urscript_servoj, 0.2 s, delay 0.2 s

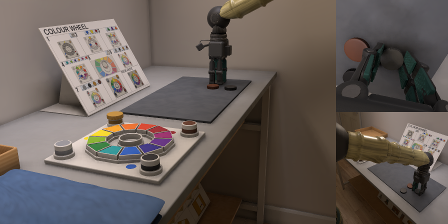R joints 132 59 21 83 -63 -63 -4, 740 -656 30, 0 1 -100, 14 -99 -1, 42. Torso joints 553. Camera 143 639 343, 52 -80 -30, -85 -53 -3
servoj([2.3013, 1.0273, 0.3595, 1.4443, -1.0946, -1.1017, -0.0629])
rq_move(159)
set_torso([0.553])

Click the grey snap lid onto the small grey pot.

servoj([2.3573, 1.0242, 0.3669, 1.4760, -1.1024, -1.1497, -0.0288])
rq_move(179)
